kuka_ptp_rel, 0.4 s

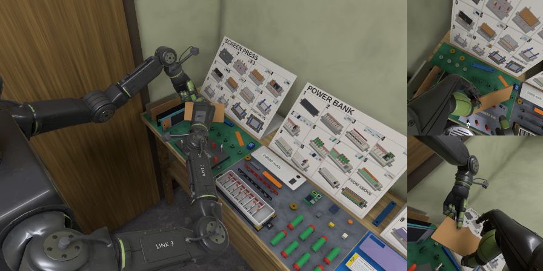R joints 56 16 -70 81 -15 -21 66, 636 94 184, 62 43 -65, 47 46 75, 58, tips 15 -3 124, 15 97 126, 6 44 74, -10 40 66, -22 39 60. L joints 62 11 -12 51 34 -92 65, 667 165 163, -9 -75 -65, -61 -48 63, 0, tips 15 -41 125, 24 -55 125, 6 -54 126, -10 -43 56, -22 -42 51. Torso joints 459. Base. Camera 116 -487 862, 47 52 -72, 75 -66 1

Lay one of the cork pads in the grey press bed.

R: GRIP(58.4)
L: PTP_REL {A1 1.74, A2 -0.44, A3 0.59, A4 -3.99, A5 1.36, A6 0.73, A7 -2.66}
